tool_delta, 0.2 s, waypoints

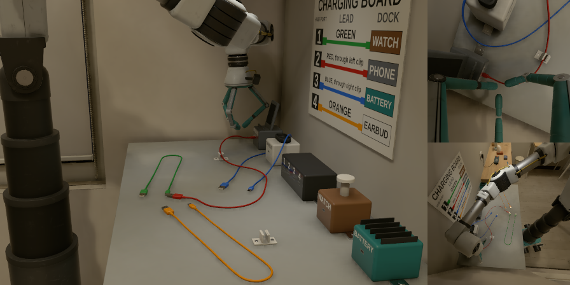R 83 319 1243, 6 100 -2, -100 6 -7, 21, tips 0 -9 168, 18 10 167, -18 11 167. Base. Camera 362, 0 27 96, 100 0 0

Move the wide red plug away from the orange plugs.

R502513484498500500496t500494500i495498500m506496500 B500499500
